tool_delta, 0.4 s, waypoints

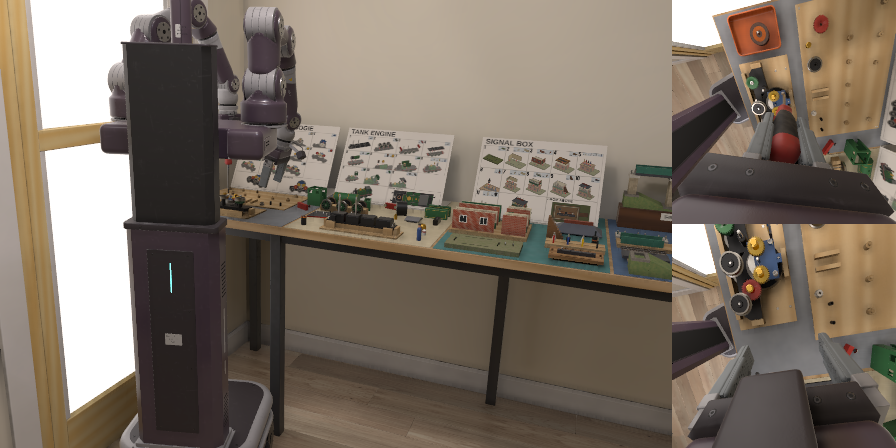R -211 394 2014, -28 95 12, 37 0 93, 94. L -365 303 2083, 0 100 0, 69 1 72, 30. Base. Camera 507, 1 26 97, 100 -3 0

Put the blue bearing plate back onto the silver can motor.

R500500500500500500501 L501502500500500392491 B500500500
